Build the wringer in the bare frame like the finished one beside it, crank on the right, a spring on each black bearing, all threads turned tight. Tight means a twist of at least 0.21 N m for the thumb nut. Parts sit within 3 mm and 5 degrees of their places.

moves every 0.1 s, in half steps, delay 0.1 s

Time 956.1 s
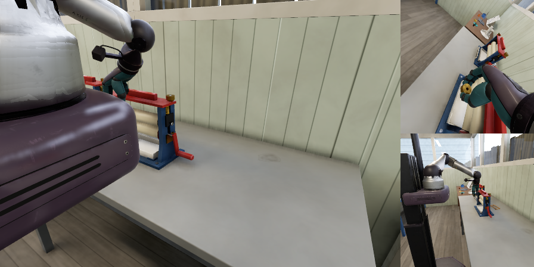C523 R435548412500600501416500554020t516530624i523564625m507566626r490543556l478542551e394459358

R434426601502472501500e512490507
R437430603501472498500
R436436605501472498500
R444450598503474500500e531512535
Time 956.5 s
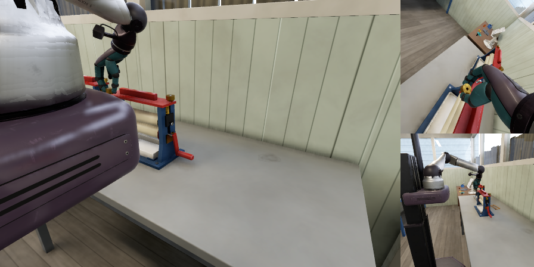C523 R424537429500600501409500541020t516530624i523564625m507566626r490543556l478542551e395457359

R452466587502478501500m499483493e533520539
R465490562502484501500
R478508536502490501500
R489516517
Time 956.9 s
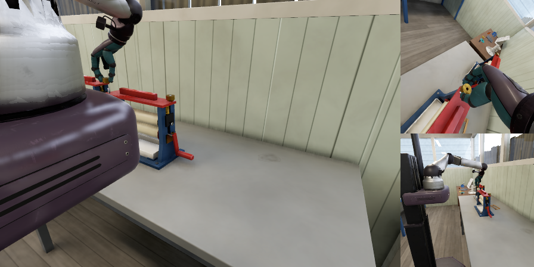C523 R417532443500600501404500529020t516530624i523564625m507566625r490543556l478542551e400459364

R496516505
R500512500
hold
hold
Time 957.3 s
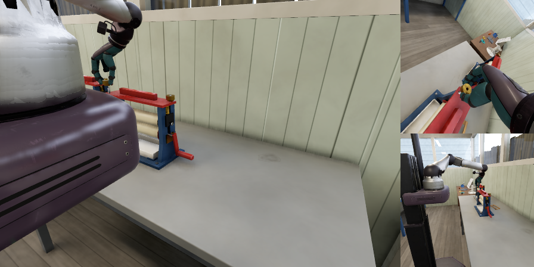C523 R416535445500600502404500528020t516530624i523564625m507566625r490543556l478542551e401461366

hold
hold
R504504498
R507510501497500500500
R507516501
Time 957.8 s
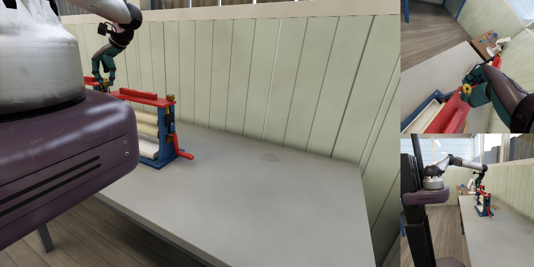C523 R416536445500600502404499528020t516530624i523564625m507566625r490543556l478542551e401461366

R506518499
R503522497
R501524496e496518505
R501520496
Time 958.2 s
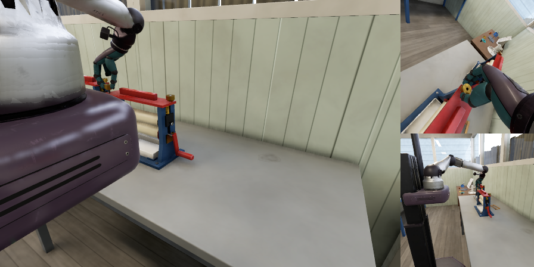C523 R417539445500600501404500528020t516530624i523564625m507566625r490543556l478542551e402463367

hold
hold
hold
R500500500500514500500
R497500503497530500500
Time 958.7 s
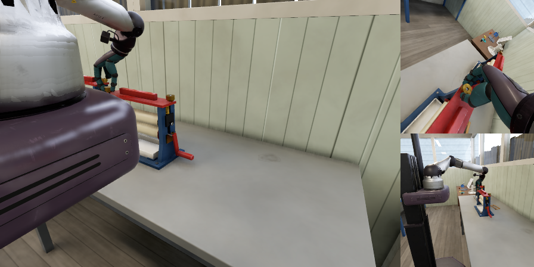C523 R416541445500600501404499528020t516530624i523564625m507566625r490543556l478542551e401465368

R497500503497550500500e471492472
R497500503498562499500t502521493i499490497m499487495
R499500502498552499500t500508498i500497499m499496499
R499500502500532497500t499500500i500501500m500502500
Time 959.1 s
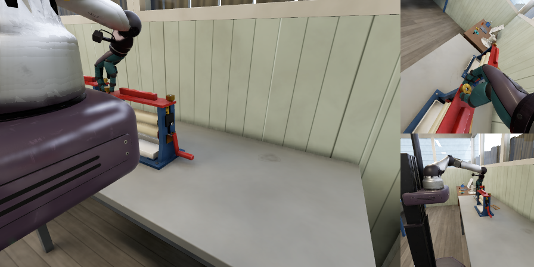C523 R416541445500600499412500548020t517529624i523564625m507565625r490543556l478542551e398463365

R499502502498514496500t499498499i499504500m500504500
R499502502498506493500t499497499i499506500m501506500
R496506502490502484500t499491499i500510500m500508500r500498503l500499504
R492508504483502476500t499491500i501507500r500496505l500499503e487530500
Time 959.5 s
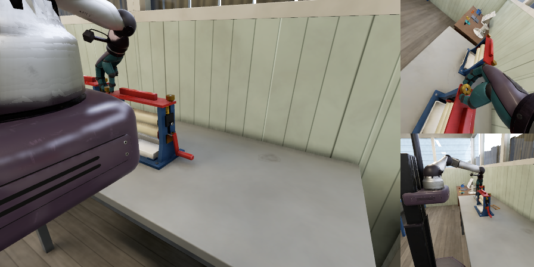C523 R416541446502600498420502560028t516525624i523567625m507569625r490543556l478542551e396463362

R488512506477500468500t499494500m499503500r500499505l501498506e488542506
R486514504475500467500t499499500r500500503l500500503e489546507
R474510497480500474500t500502500r500500502l500500503
R464506491488500483500r500500502
